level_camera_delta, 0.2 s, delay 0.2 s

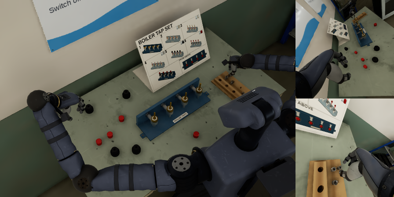R 458 1288 1111, 0 100 0, -5 0 100, 13, tips 15 27 124, 15 67 126, 7 44 75, -10 40 66, -21 39 60. L -287 1045 675, 0 100 0, -62 0 -78, 35, tips 15 -22 124, 24 -72 125, 6 -72 126, -10 -40 66, -21 -39 59. Base. Camera 2139, 0 81 58, 100 0 0

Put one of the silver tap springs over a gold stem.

R499523500500500500501t500501500i500500500m500501499r500501499l501501499 L500500500500500500499t500500500i500500500r500500499l500500500 B500500500
